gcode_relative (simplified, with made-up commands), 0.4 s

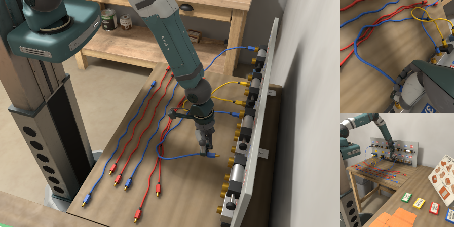R 630 -156 97, 26 -64 -72, 11 76 -64, 0, tips 17 38 106, 19 54 108, 6 45 62. Base. Camera 694 -741 874, -21 67 -71, 95 30 0

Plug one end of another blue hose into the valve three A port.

G91 G1 X16.4 Y8.1 Z-33.5 A0.2 B3.0 C4.1 S0.1
M100 (thumb) 1.0 5.2 -3.4
M100 (index) 1.4 -4.3 -4.2
